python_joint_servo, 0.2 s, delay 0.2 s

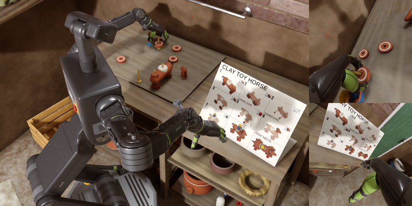R joints 19 118 -24 138 76 -42 52, 354 -347 197, 0 0 -100, 100 0 0, 96, tips 15 -12 123, 21 106 124, 4 106 125, -13 107 122, -28 104 102. L joints 43 60 -30 62 82 -61 -30, 546 518 53, 0 -1 -100, -96 26 0, 49, tips 15 -16 124, 24 -80 125, 6 -80 125, -10 -42 56, -22 -42 50. Torso joints 352. Base. Camera -204 -1163 1359, 28 66 -70, 91 -41 -3
right.servo_j([0.339, 2.058, -0.415, 2.408, 1.334, -0.732, 0.915])
right.gripper.move(0.096)
right.move_thumb(0.015, -0.012, 0.123)
right.move_index(0.021, 0.106, 0.124)
right.move_middle(0.004, 0.106, 0.125)
right.move_ring(-0.013, 0.107, 0.122)
right.move_little(-0.028, 0.104, 0.102)
left.servo_j([0.743, 1.054, -0.527, 1.087, 1.424, -1.064, -0.520])
left.gripper.move(0.049)
left.move_thumb(0.015, -0.016, 0.124)
left.move_index(0.024, -0.080, 0.125)
left.move_middle(0.006, -0.080, 0.125)
left.move_ring(-0.010, -0.042, 0.056)
left.move_little(-0.022, -0.042, 0.050)
torso.move(0.352)
base.move(0.000, 0.000, 0.000)

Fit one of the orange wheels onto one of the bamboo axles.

right.servo_j([0.339, 2.056, -0.417, 2.408, 1.329, -0.731, 0.918])
left.servo_j([0.539, 1.194, -0.515, 1.305, 1.503, -0.938, -0.419])
left.gripper.move(0.035)
left.move_thumb(0.016, -0.033, 0.121)
left.move_index(0.023, -0.071, 0.125)
left.move_middle(0.006, -0.072, 0.123)
left.move_ring(-0.011, -0.042, 0.056)
